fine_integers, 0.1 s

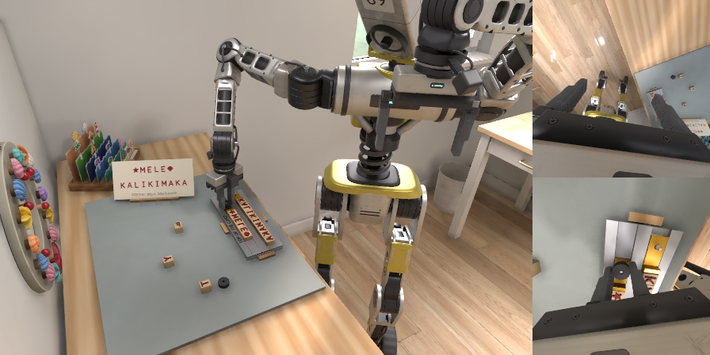R 90 -446 46, 1 0 -100, -84 55 -1, 27. L 443 -14 475, 0 0 -100, 0 -100 0, 110. Base. Camera 1026 -171 766, -83 -13 -54, -16 99 0
8977,-44582,4604,-14890,27613,-126,2721,44253,-1369,47497,31413,8,16,11000,0,0,0

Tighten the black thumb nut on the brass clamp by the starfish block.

8907,-44562,4604,-13563,28328,58,34,44223,-1356,47516,31412,7,22,11000,0,5,0
